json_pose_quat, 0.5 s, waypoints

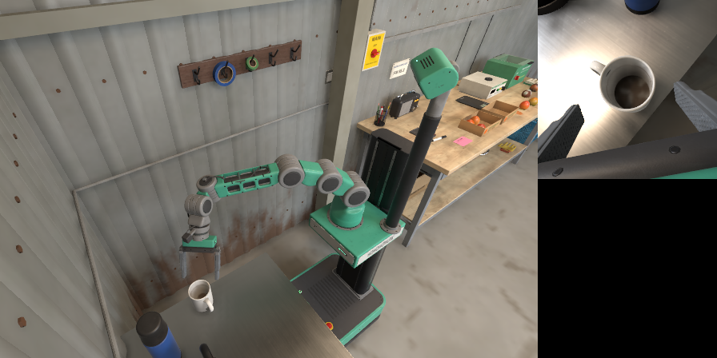R 732 -72 134, 30 38 -88, 78 -62 0, 110. Camera 856 561 1075, -43 -64 -64, -82 57 -1
{"arm": {"position": [0.732, -0.072, 0.134], "rotation": [0.108, -0.872, -0.422, -0.224], "gripper": 0.110}}

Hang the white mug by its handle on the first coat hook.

{"arm": {"position": [0.759, -0.040, 0.057]}}
